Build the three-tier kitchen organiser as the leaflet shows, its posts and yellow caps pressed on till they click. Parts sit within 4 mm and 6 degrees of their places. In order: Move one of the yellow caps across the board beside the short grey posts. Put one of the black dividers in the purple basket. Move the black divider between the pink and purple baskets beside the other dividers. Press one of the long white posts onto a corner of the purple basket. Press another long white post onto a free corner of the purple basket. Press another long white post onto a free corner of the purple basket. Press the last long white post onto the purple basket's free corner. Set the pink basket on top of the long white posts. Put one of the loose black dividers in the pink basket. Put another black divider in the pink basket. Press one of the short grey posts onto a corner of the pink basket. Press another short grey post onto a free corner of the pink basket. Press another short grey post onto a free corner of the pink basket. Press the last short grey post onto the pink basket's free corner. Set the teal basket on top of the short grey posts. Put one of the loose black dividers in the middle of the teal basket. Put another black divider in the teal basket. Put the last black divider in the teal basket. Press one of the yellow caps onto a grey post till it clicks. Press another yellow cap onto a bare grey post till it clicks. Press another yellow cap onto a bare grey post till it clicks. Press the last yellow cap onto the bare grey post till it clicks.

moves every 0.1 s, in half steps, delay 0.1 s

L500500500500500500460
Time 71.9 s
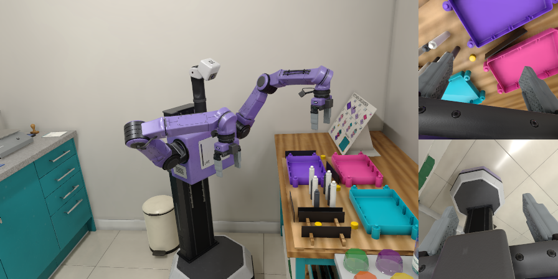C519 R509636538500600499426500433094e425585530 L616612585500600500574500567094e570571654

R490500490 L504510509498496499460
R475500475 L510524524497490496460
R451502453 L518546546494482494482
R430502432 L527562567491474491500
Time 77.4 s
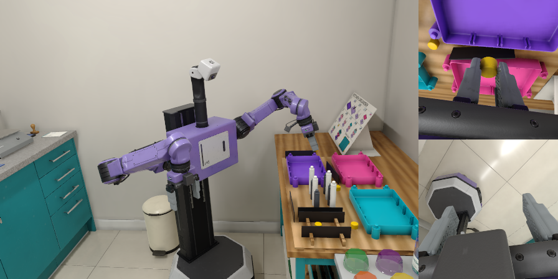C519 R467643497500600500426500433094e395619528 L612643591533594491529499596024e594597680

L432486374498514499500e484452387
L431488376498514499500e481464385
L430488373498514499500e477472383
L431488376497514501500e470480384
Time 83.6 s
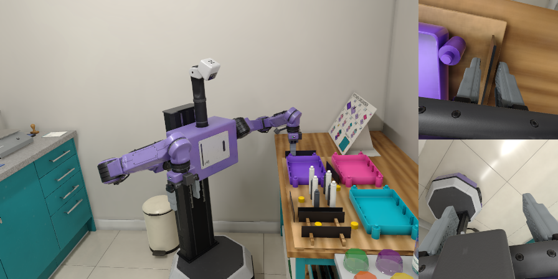C519 R467643497500600500426500433094e395619528 L602672651500600500516500599024e574647724

hold
L500500500
hold
hold
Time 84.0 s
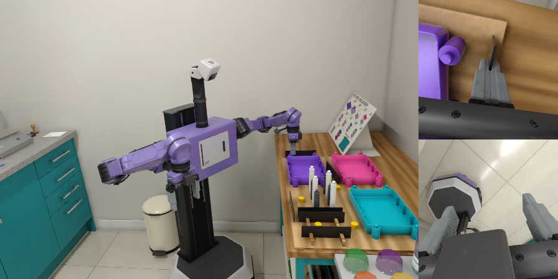C519 R467643497500600500426500433094e395620528 L602671651500600500516500599002e574647724

hold
L500478500
L499452497
L498420483
L494406460
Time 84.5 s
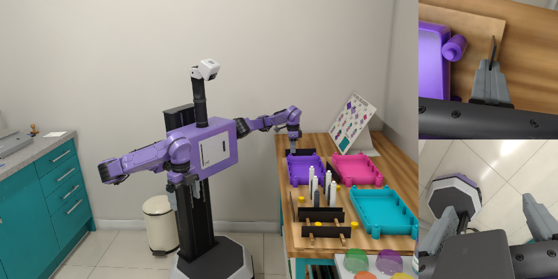C519 R467643497500600500426500433094e395620528 L602665651500600500516500599002e576643723

L490418426
L486442395500500500500
L484466375
L481478367
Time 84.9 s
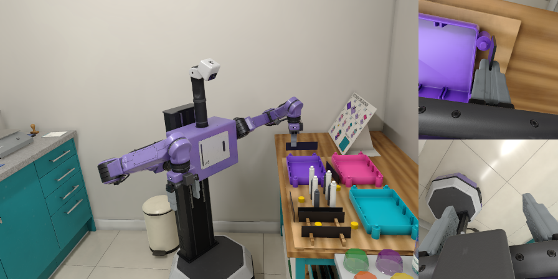C519 R467643497500600500426500433094e395620528 L600654636500600501516499599002e588631713

L480484364
L481488367
L484504375
L486522392
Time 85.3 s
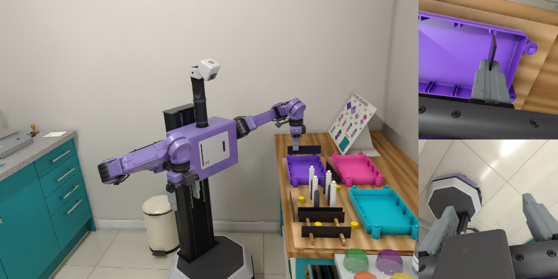C519 R467643497500600500426500433094e395620528 L597652615500600501516499599002e597619695

L490538426
L494544460
L499534486
hold
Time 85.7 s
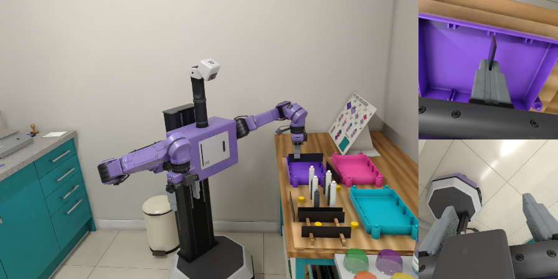C519 R467643497500600500426500433094e395620528 L595658605500600501516499599002e600618687

L502506501498500499500
hold
hold
hold
L500508500
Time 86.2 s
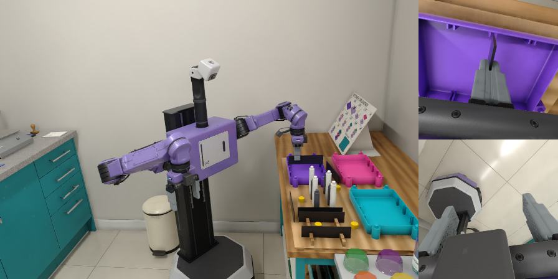C519 R467643497500600500426500433094e395620528 L595659605500600500516500599002e600618688

L500516500
L500524500
L502526501
L500532500
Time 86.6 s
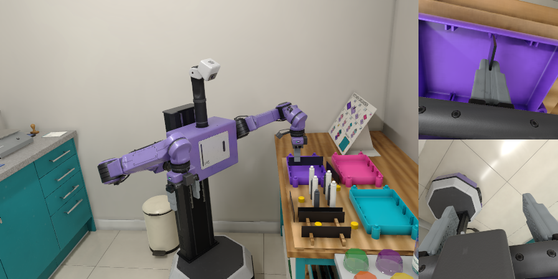C519 R467643497500600500426500433094e395620528 L595662605500600500516500599002e600619688

L500540500
L500544500
L500542500
L500528500
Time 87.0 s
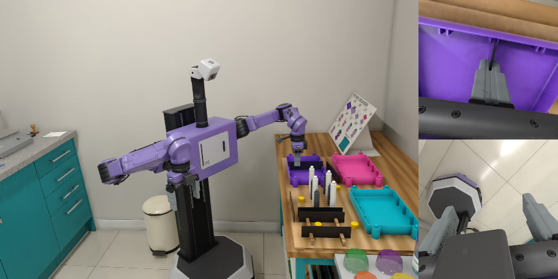C519 R467643497500600500426500433094e395620528 L595669605500600500516500599002e600621689

hold
L500504500
hold
hold
L500500500500500500516
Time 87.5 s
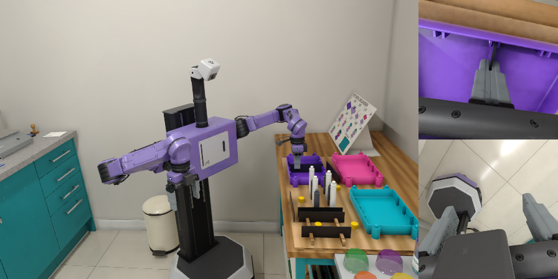C519 R467643497500600500426500433094e395620528 L595670605500600500516500599002e600622689

hold
hold
hold
L500486500
L500462500
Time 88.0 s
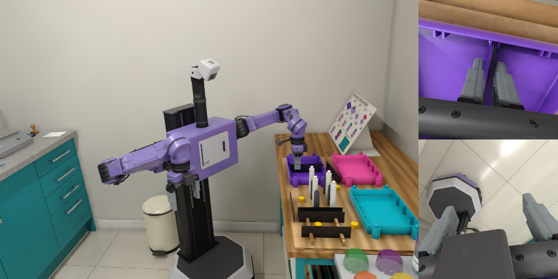C519 R467643497500600500426500433094e395620528 L595670605500600500516500599018e600622689

L508444514500506500500
L525442534500520500500
L542458557500534500500
L554476568500544500500
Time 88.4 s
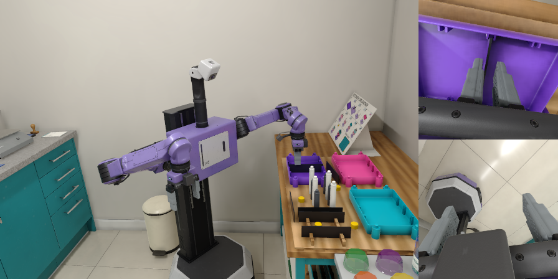C519 R467643497500600500426500433094e395620528 L597662608500600500521500598018e599620692

L558490570500548500500
L558498565500550500500
L555498557500550500500
L554498552501550498500
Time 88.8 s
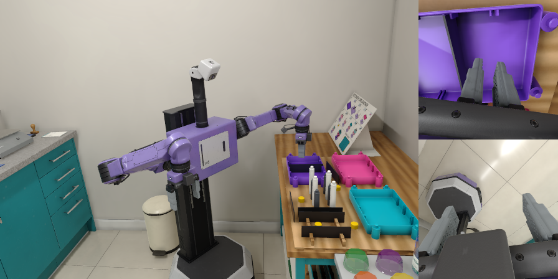C519 R467643497500600500426500433094e395620528 L606660618500600499544501590018e596624700

L554498543503550499500
L552500535503550499500
L550500520502550501500
L549500511500550500500
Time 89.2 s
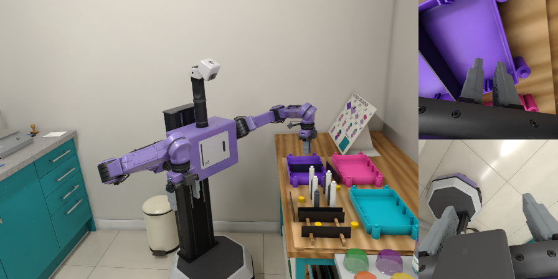C519 R467643497500600500426500433094e395620528 L615660626500600500570500572018e594627704

L548498496500550500500
L544498481501550498500
L540498460501550498500e523490458
L538498439501550498500
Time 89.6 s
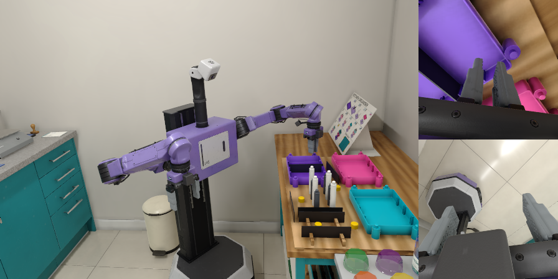C519 R467643497500600500426500433094e395620528 L623660625500600500587500549018e596625700

L534500421498550499500
L532500411498550499500
L531500405498550499500
L530498407498548499500
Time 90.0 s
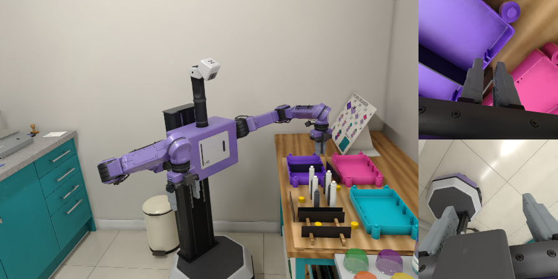C519 R467643497500600500426500433094e395619528 L628660615500600500597500526018e599623691

L525504420500542500500
L518514442498530499500
L511520467
L506516485499506497500
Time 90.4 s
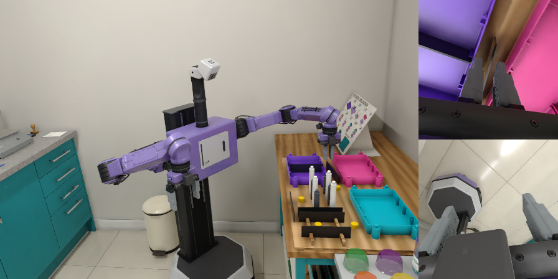C519 R467643497500600500426500433094e395619528 L633661600499600500600501500018e603622677

hold
hold
L500500500500500500500
hold
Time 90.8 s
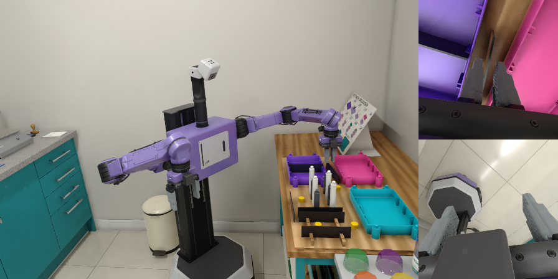C519 R467643497500600500426500433094e395619528 L633663599500600500600500499018e603622676

L499502502
L499518502e502512501
L500536500500502500500e501522507
L500548500
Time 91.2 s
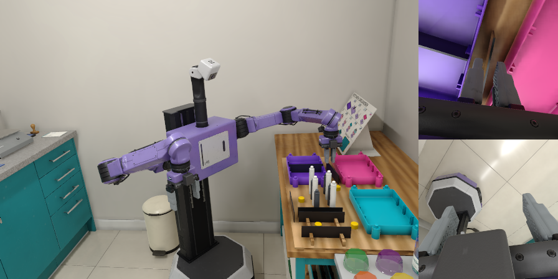C519 R467643497500600500426500433094e395619528 L633665599500600500600500499018e603623677

L502548501
L500534500
hold
hold
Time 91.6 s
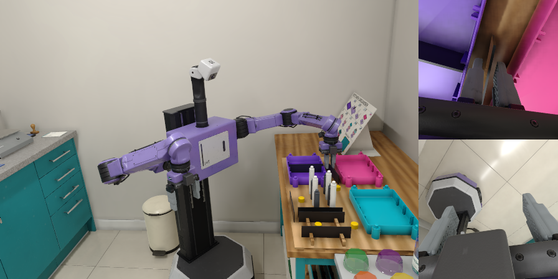C519 R467643497500600500426500433094e395619528 L633671599500600500600500498018e603626677

L500500500500500500482
hold
hold
hold
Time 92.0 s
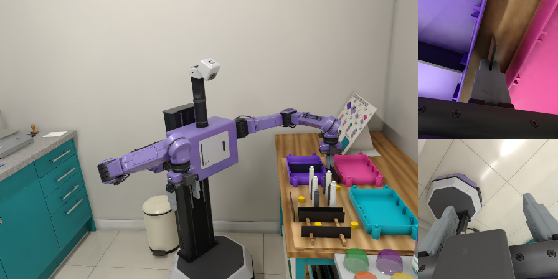C519 R467643497500600500426500433094e395619528 L633671599500600500600500498002e603626677

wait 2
L500480500
L500456500
L500422500
L499398502
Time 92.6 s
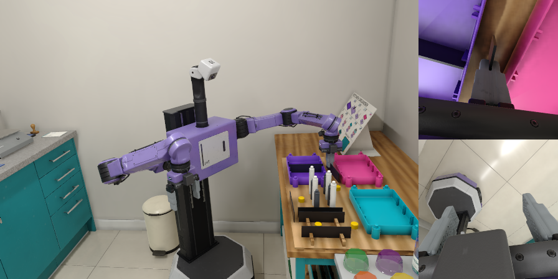C519 R467643497500600500426500433094e395619528 L633668599500600500600500498002e603625677

L498388499e495460484
L500390500e495460479
L500412500
L500434500500500500500
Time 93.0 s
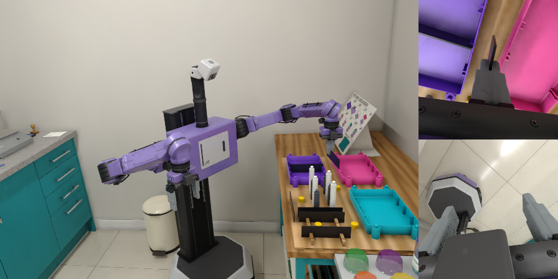C519 R467643497500600500426500433094e395619528 L633648599500600500600500498002e602617674

L500464500
hold
hold
hold
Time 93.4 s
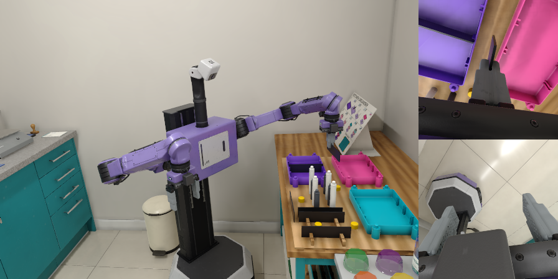C519 R467643497500600500426500433094e395619528 L633644599500600500600500498002e602615673

B500500499
B504500493
B511500481
L499500497 B521499466
R500502496 B529499451
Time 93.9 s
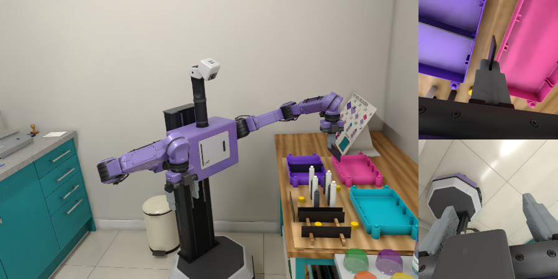C519 R464643496500600499424500435094e393619529 L633643593500600499600500495002e606615664

L500502491 B536498440
R496502498 B542497431
B546497423
B548497420
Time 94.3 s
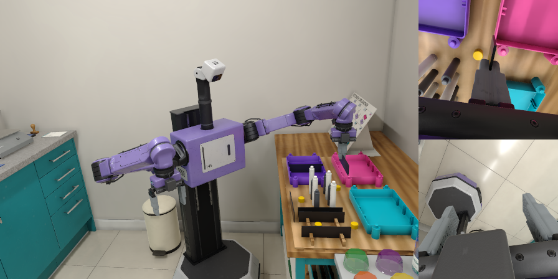C519 R449643488500600499414500449094e383620533 L632644554500600500597500478002e618615626

L497500496 B549496419
B549496418
R497500501 B547497423
B542497432
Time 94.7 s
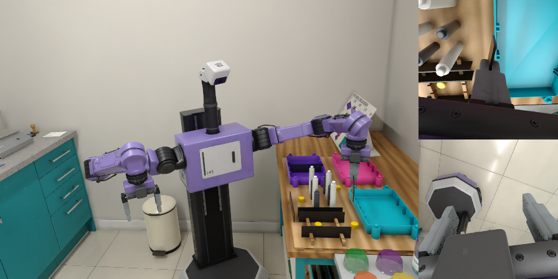C519 R427643482500600500405500470094e374620541 L620644505500600500590500456002e623614579

L501498503 B536498440
R501498503 L502498505 B529498450
R501498503 B522499465
R502498501 L502498505 B513499478
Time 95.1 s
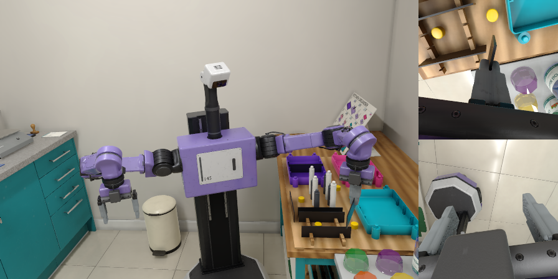C519 R411643480500600500401500485094e368620546 L606644472500600500582500443002e620614549

hold
R504498502500500500500 L505498507
L503498506
hold
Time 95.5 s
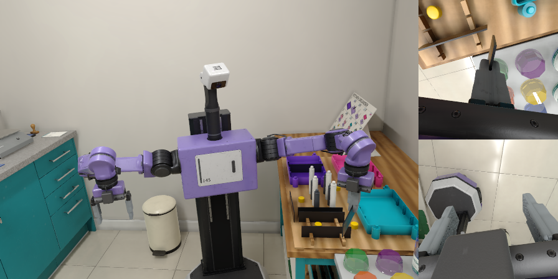C519 R409643480500600500401500487094e368619546 L604644468500600500581500441002e620615546

hold
hold
hold
hold
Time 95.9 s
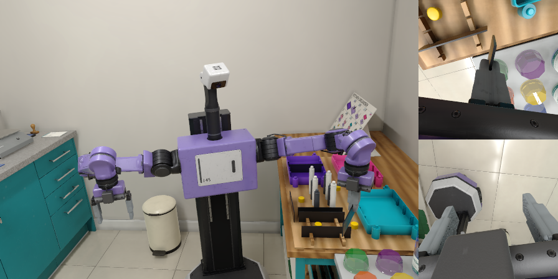C519 R409643480500600500401500487094e368619547 L603644468500600500581500441002e620615546

L500474500
L500444500500504500500
L500406500500516500500
L498382504500530500500
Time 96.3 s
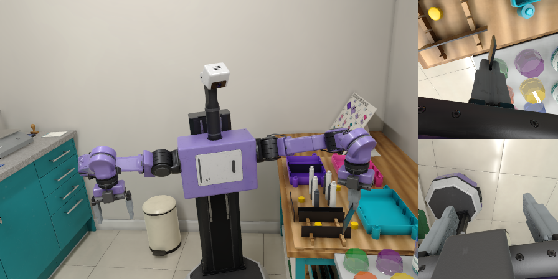C519 R409643480500600500401500487094e368619547 L604639468500600500580500440002e619611545

L496374507500542500500e459418496
L495378513500548500500e457412504
L493396526498550499500e466418520
L488420539498550499500e480436532
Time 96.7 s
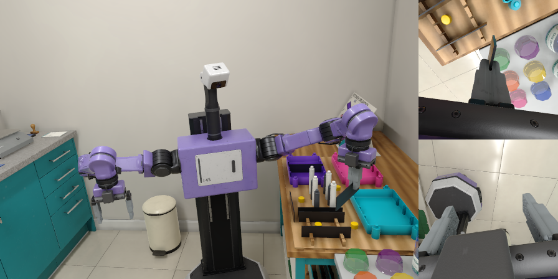C519 R409643480500600500401500487094e368619547 L603620469499600500564501423002e612598545

L482466558498550499500e511466556
L477512572500550500500e535496566
L478562570502550501500
L483594557502550501500
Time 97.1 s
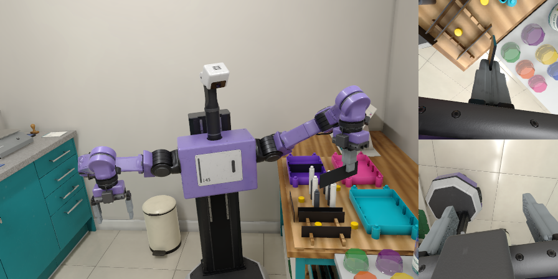C519 R408643480500600500401500487094e368619547 L600614478500600499540499408002e616595555

L489618537502552501500
L493630521502552501500
L497638510502552501500
L498640504500550500500
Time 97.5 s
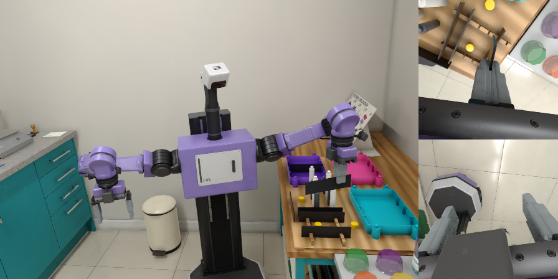C519 R409643480500600500401500487094e368619547 L598633485500600500512500401002e624607560

L499638502500544500500
L500632500498536499500e520562513
L500608500500524500500e515552510
L500582500
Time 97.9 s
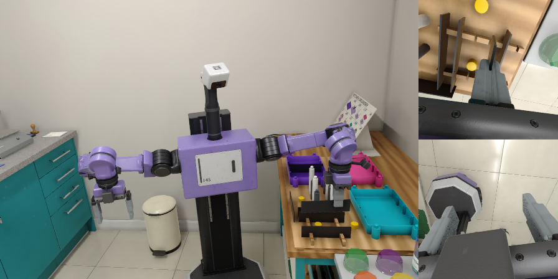C519 R409643480500600500401500487094e368619547 L598655485500600500487500401002e628618562

L500546500
hold
hold
hold
